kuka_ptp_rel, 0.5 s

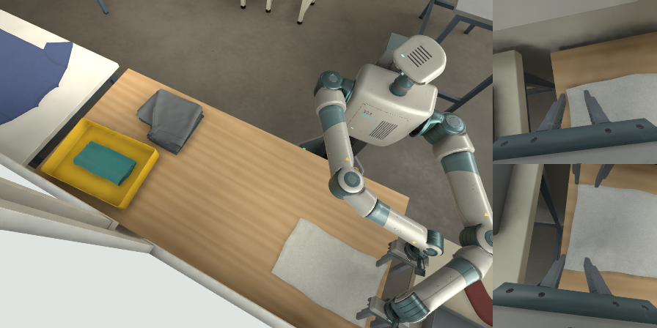R joints 90 -22 -94 61 71 -86 90, 620 275 851, 33 -3 -94, -10 -100 0, 46. L joints 92 29 -98 65 84 -68 32, 844 249 853, 34 -3 -94, -9 -100 0, 46. Torso joints 605. Base. Camera 879 -266 1986, -35 -15 -92, -42 91 1

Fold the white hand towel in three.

R: PTP_REL {A1 -2.86, A2 -0.38, A3 -1.61, A4 -1.47, A5 -1.97, A6 1.96, A7 -0.21}
L: PTP_REL {A1 -2.10, A2 -0.56, A3 -1.30, A4 -0.79, A5 -0.73, A6 2.82, A7 0.42}
SET_torso({t1 3.0})
